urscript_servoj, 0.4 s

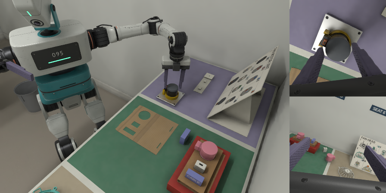R joints 49 55 0 144 -114 71 24, 444 -173 1166, 85 52 -7, 52 -83 19, 128. L joints 112 78 -99 95 -85 101 165, 416 477 884, 0 0 -100, 52 85 0, 66. Torso joints 230. Base. Camera 1029 -46 1531, -64 37 -68, 50 87 1
servoj([0.8539, 0.9567, 0.0023, 2.5093, -1.9959, 1.2465, 0.4172]) # right
rq_move(0) # right
servoj([1.9475, 1.3654, -1.7357, 1.6501, -1.4817, 1.7659, 2.8816]) # left
rq_move(124) # left
set_torso([0.230])
set_base([0.000, 0.000, 0.0000])

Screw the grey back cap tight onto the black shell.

servoj([0.8501, 0.9567, 0.0041, 2.5106, -1.9970, 1.2453, 0.4166]) # right
servoj([1.9611, 1.3656, -1.7530, 1.6508, -1.4794, 1.7614, 2.8159]) # left
rq_move(155) # left
